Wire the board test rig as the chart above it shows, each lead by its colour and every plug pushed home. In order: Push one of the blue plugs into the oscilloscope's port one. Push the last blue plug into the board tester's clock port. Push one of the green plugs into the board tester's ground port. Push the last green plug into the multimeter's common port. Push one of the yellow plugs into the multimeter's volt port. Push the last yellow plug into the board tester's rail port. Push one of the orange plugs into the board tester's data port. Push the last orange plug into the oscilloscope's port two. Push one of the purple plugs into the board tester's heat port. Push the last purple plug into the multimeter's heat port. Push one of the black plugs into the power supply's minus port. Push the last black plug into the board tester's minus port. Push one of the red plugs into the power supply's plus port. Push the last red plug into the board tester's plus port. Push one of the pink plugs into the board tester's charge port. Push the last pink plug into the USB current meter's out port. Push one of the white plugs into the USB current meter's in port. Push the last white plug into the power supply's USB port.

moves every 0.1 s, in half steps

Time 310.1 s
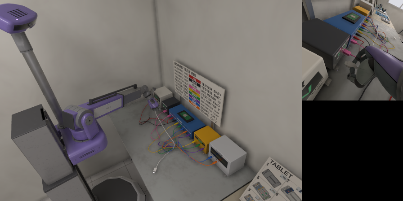C535 R486766588522595522545510411000t517535605i519560605m507533570r492529564l483531557e447709580

hold
R501502498
hold
hold
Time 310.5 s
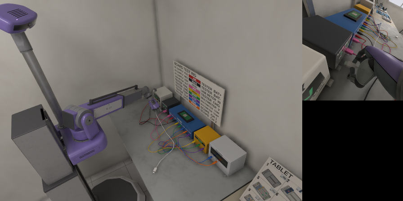C535 R487769589522595523545511411000t517535605i519560605m507533570r492529564l483531557e448711580

hold
hold
R500496496
hold
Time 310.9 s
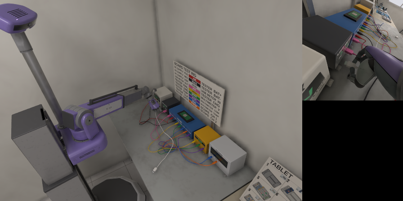C535 R487768589522595523545511411000t517535605i519560605m507533570r492529564l483531557e448711580

hold
hold
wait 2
R507500503501510498500
R514500509500518496500
